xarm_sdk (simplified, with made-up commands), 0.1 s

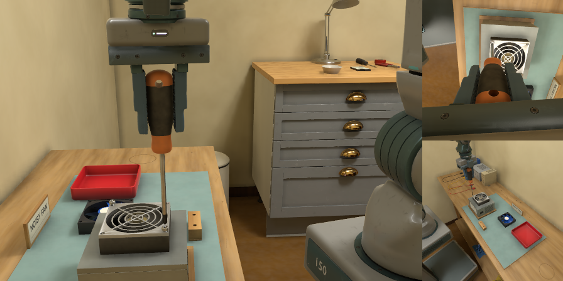R 428 -44 277, 0 -2 -100, 100 -7 0, 32. Camera 504 438 408, -27 -91 -30, -96 28 0
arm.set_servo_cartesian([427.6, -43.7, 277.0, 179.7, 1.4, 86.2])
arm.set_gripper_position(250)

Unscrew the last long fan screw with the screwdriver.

arm.set_servo_cartesian([429.3, -44.8, 277.3, 179.6, 1.4, 57.3])
arm.set_gripper_position(174)
